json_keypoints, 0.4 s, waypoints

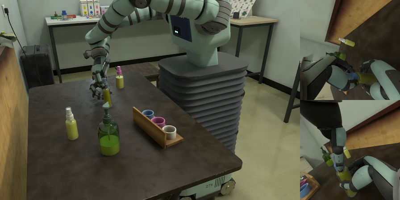R 533 101 797, -36 87 -35, 93 37 -4, 26, tips 16 17 105, 20 56 106, 3 57 106. L 532 103 841, -30 16 -94, -49 -87 0, 17, tips 13 -24 104, 20 -53 105, 5 -54 105. Base. Camera 715 1052 1235, -34 -83 -44, -92 38 -1
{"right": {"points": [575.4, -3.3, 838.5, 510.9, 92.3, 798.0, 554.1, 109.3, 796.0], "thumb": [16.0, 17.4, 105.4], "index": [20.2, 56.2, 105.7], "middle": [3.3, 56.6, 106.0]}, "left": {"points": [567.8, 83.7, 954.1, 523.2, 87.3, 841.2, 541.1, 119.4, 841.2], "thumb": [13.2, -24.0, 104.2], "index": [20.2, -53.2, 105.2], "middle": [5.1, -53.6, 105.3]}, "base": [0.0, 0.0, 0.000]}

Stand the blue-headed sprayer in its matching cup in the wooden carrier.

{"right": {"points": [575.1, -3.0, 838.2, 507.7, 91.3, 797.6, 557.0, 110.7, 795.3], "thumb": [15.2, 13.2, 104.9], "index": [18.7, 61.3, 105.8], "middle": [4.4, 61.4, 106.2]}, "left": {"points": [567.9, 83.9, 954.0, 526.8, 94.0, 841.1, 537.6, 113.2, 841.1], "thumb": [14.1, -36.2, 100.5], "index": [19.3, -49.2, 103.9], "middle": [4.9, -47.1, 102.6]}}
